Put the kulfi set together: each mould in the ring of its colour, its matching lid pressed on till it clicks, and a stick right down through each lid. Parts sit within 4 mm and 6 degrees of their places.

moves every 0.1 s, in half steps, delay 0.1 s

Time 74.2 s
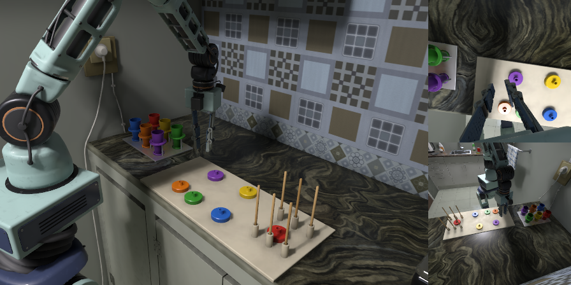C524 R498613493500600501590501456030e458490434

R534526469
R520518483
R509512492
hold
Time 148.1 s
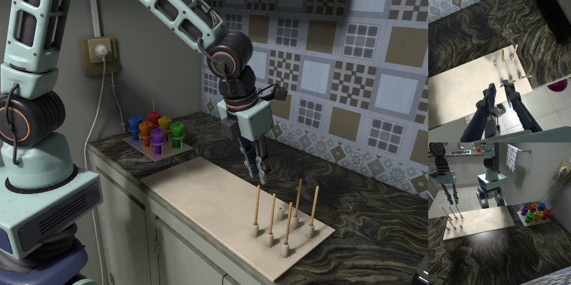C524 R530593414528594520558500418023e438477411

R500540500
R498534499
R500524500
R500512500
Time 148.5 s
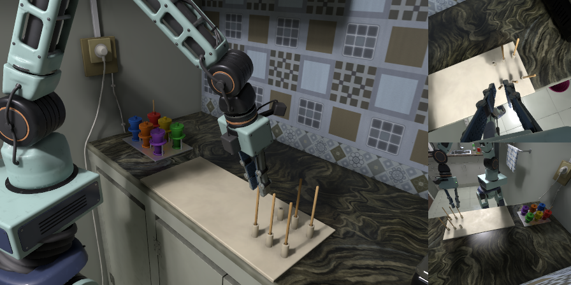C524 R530601414528594520558500418023e443479410

R499506502
hold
hold
R500500500500500500477
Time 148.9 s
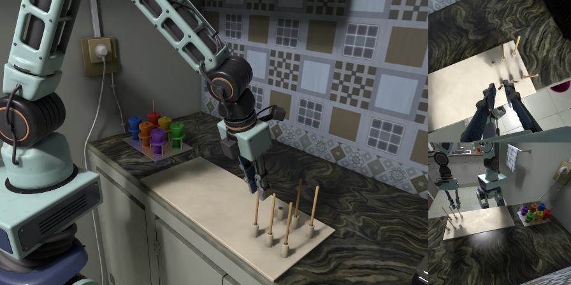C524 R530603414528594520558500418023e444480410

hold
hold
hold
hold
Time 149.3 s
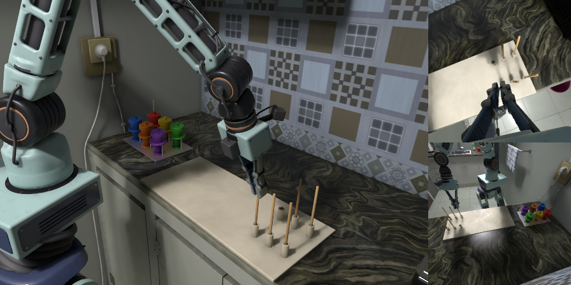C524 R530603414528594520558500418005e444480410

hold
hold
hold
R500488500
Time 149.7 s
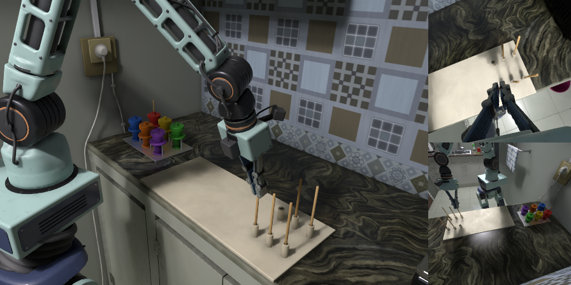C524 R530603414528594520558500418004e444480410

R500472500
R498446499
R500424500
R496408507
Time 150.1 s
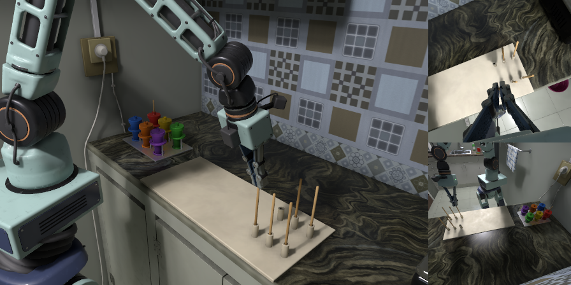C524 R530594414528594520558500418004e440478411

R487408518
R469424542500498500500
R450448568500496500500
R441468584499492502500
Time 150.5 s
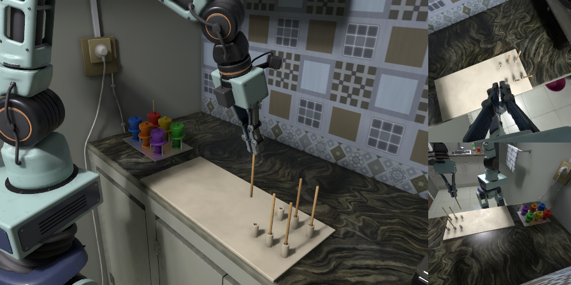C524 R525576421528594520558500419004e428474414

R439478587500488503500
R437484586502484501500
R437486586502482501500
R439490587502480501500
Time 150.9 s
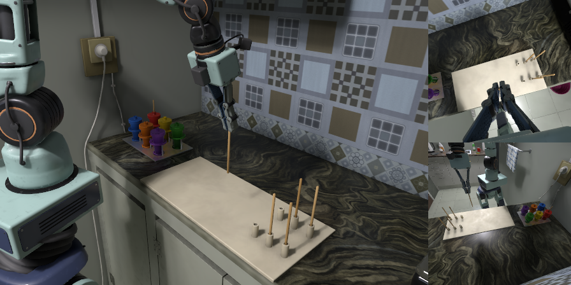C524 R511572440526594522566499425004e414472417

R437492589502476501500
R436492587502474501500
R436492587502472501500
R439494587502470501500
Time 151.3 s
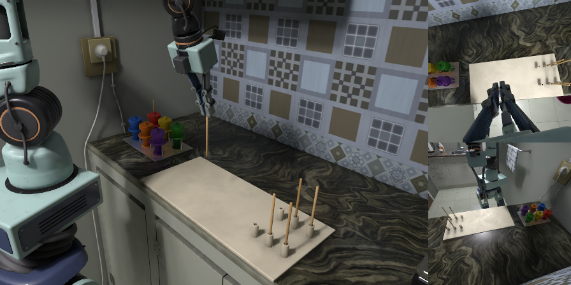C524 R498570459522594526578499438004e405472417

R437496588502470501500
R436498587502470501500
R436498587500468500500
R437498586500466500500
